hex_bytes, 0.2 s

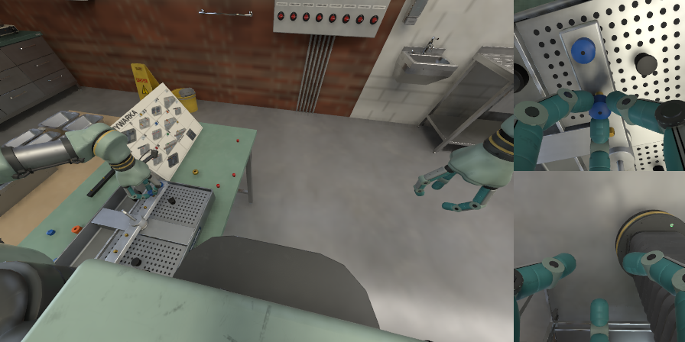R 451 371 227, 0 100 0, -66 0 -75, 48, tips 0 -32 147, 28 16 147, -28 16 147. L -390 532 333, 0 100 -1, 100 0 5, 14, tips 0 15 146, 13 -7 146, -13 -7 146. Base. Camera 660, 0 78 63, 100 0 0

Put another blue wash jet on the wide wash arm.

800800800800800800A8D80080080080080080080080080080080184C800800800FFF800800800800800800800800800800800800
